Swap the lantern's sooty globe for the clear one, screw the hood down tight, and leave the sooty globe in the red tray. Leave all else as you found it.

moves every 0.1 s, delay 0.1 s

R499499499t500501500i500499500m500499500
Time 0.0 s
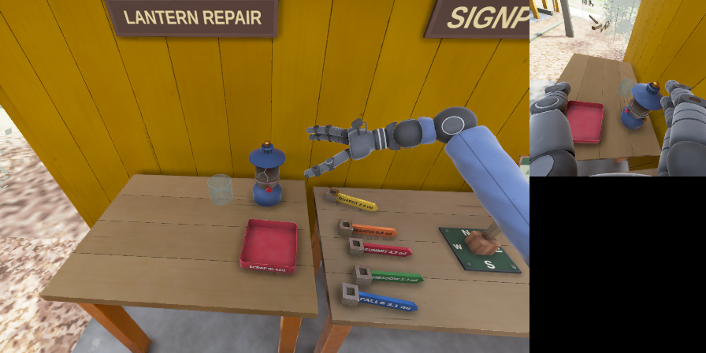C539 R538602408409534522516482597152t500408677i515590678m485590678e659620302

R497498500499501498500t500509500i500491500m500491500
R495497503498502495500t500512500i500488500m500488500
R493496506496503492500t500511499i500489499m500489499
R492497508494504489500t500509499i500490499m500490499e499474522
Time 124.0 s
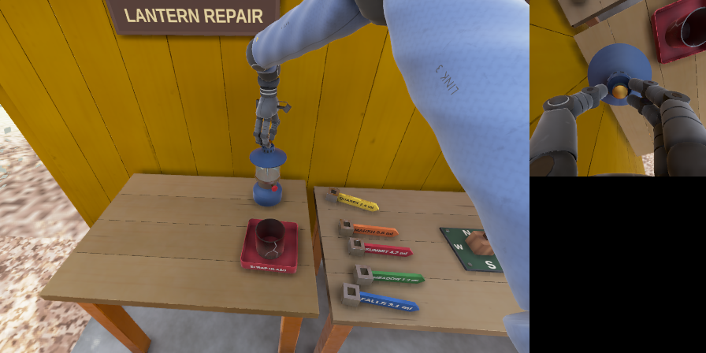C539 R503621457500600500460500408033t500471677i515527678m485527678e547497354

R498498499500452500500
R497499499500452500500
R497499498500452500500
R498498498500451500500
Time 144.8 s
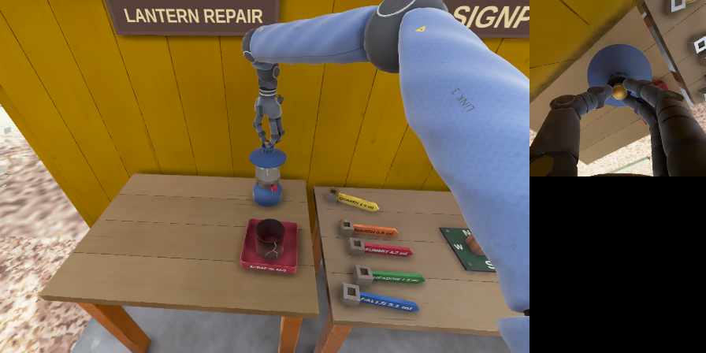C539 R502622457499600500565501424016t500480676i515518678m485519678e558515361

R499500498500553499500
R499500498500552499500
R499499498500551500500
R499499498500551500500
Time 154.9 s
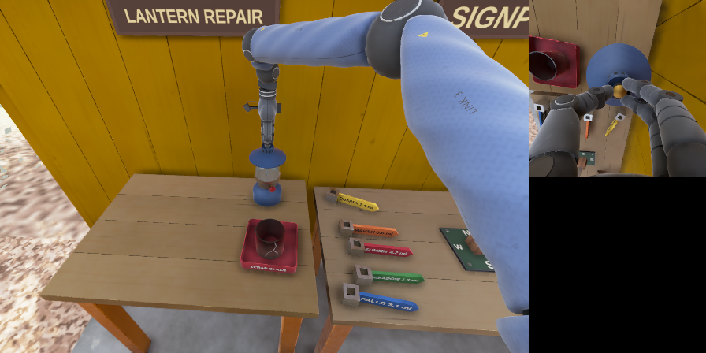C539 R502622456500600500501500600012t500482675i515517677m485516677e560518362

R499499499500499500500
hold
hold
hold
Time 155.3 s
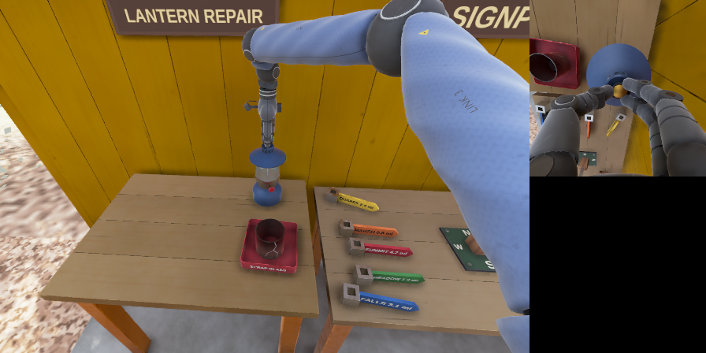C539 R502622456500600500501500600012t500482675i515517677m485516677e559517362

hold
R499499498t500516493i500487495m500488495
Rt500506498i500495499m500496499
R499498499t500499500i500501500m500501500e493500500
R499497499t500498500i500502500m500502500e492497499
R499492498t500497500i500503500m500503500
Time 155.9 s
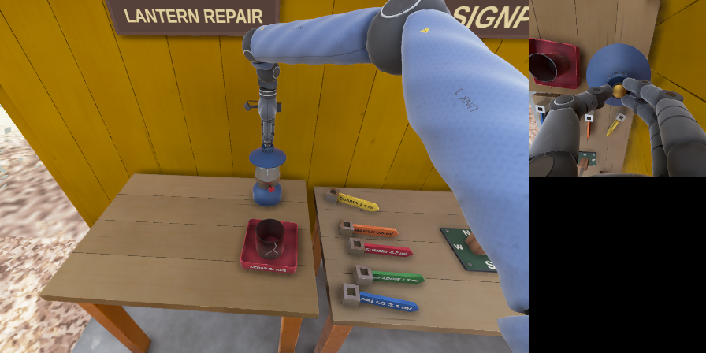C539 R502622456500600500502500600015t500480676i515518678m485518678e559516361

R499485498t500496500i500504500m500504500
R499475497t500487501i500514500m500514500
R499471495501500500500t500480501i500520500m500520500
R500472490506500500500
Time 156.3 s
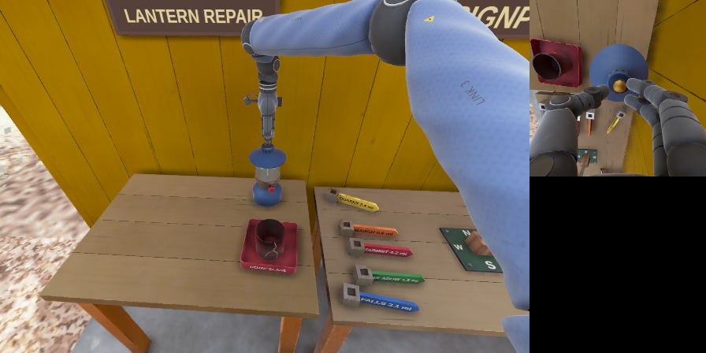C539 R502615456500600500502500600032t500472676i515527678m485526678e559512360

R502476486512500501500m500510500
R503478482515500502500
R502480480515500503500
R500482482513500503500
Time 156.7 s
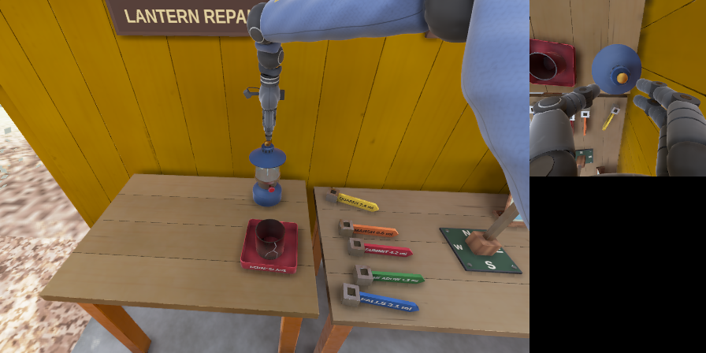C539 R503605450498598518502482598059t500459676i515540678m485539678e576502356

R499485485511500502500
R499489489508500501500
R499492491505500501500
R500495495503500501500
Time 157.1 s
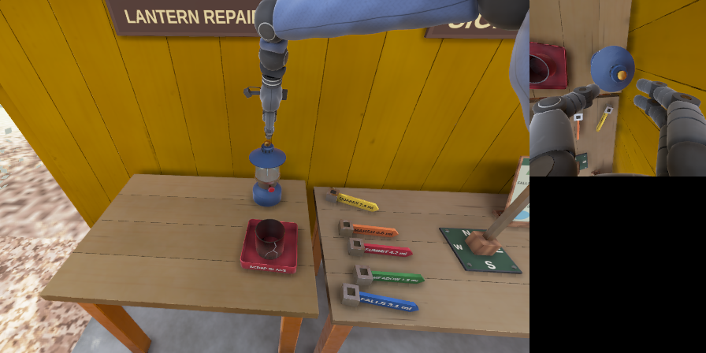C539 R504599445496594533503468595059t500458676i515540678m485540678e591497351

hold
hold
hold
hold
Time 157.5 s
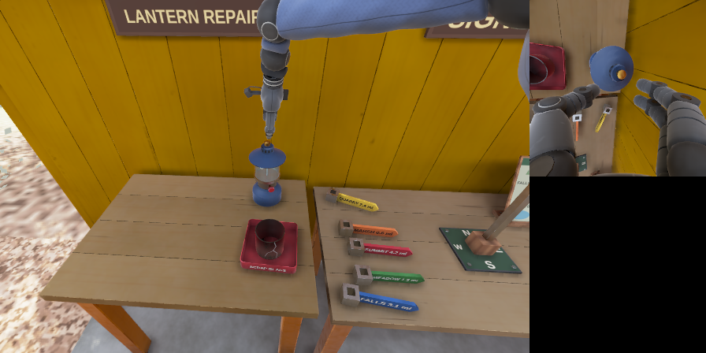C539 R504599445495594534503466594059t500458676i515540678m485540678e594497350

hold
hold
hold
hold
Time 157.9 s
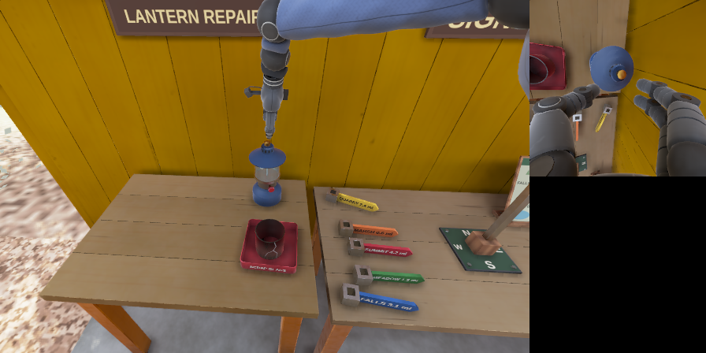C539 R504599445495594534503466594059t500458676i515540678m485540678e594497350

hold
hold
hold
hold
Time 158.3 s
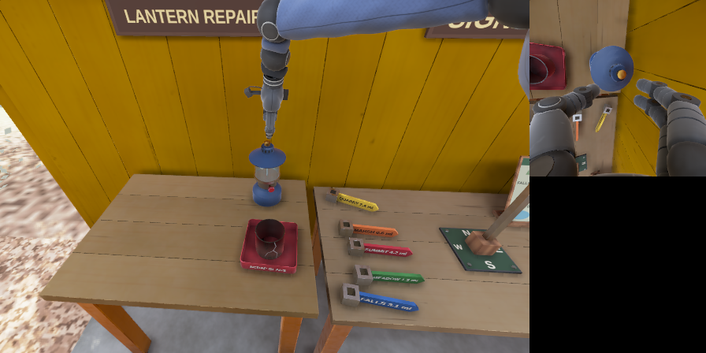C539 R504599445495594534503466594059t500458676i515541678m485540678e594497350

done
